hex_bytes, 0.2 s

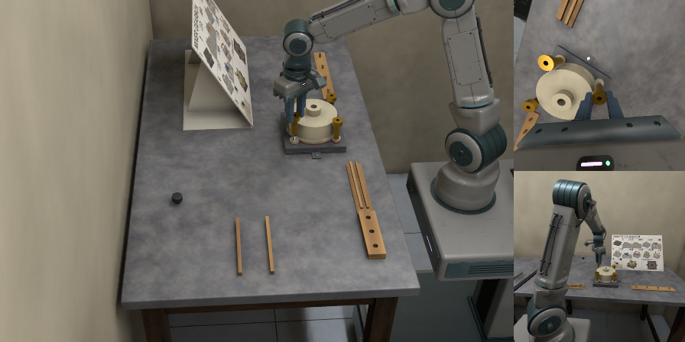R 94 1049 1423, 0 100 0, -76 0 -65, 25. Base. Camera 1161, 0 66 75, 100 0 0

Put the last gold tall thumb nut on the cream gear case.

80980181F800800800FED800800800
